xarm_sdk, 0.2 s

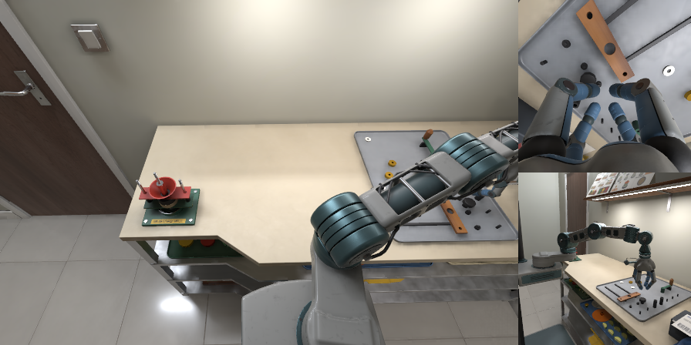R 441 -539 93, 6 -4 -100, 99 16 5, 28, tips 0 -24 157, 23 0 158, 0 23 157, -23 0 158. Base. Head -3 52. Camera 16 159 736, 62 -3 -78, -5 -100 0
arm.set_servo_cartesian([441.2, -538.6, 93.3, 177.1, 3.0, 99.2])
arm.set_gripper_position(147)
arm.move_thumb(0.0, -23.7, 157.0)
arm.move_index(23.5, 0.0, 157.6)
arm.move_middle(0.0, 23.1, 157.4)
arm.move_ring(-23.3, 0.0, 157.5)
base.move(0.0, 0.0, 0.0)
head.move(-2.9, 51.5)

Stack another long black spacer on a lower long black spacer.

arm.set_servo_cartesian([441.9, -588.1, 87.3, 176.7, 3.5, 97.7])
arm.set_gripper_position(150)
arm.move_thumb(0.0, -23.9, 157.1)
arm.move_index(23.8, 0.0, 157.7)
arm.move_middle(0.0, 23.5, 157.5)
arm.move_ring(-23.7, 0.0, 157.6)
head.move(-2.8, 51.5)
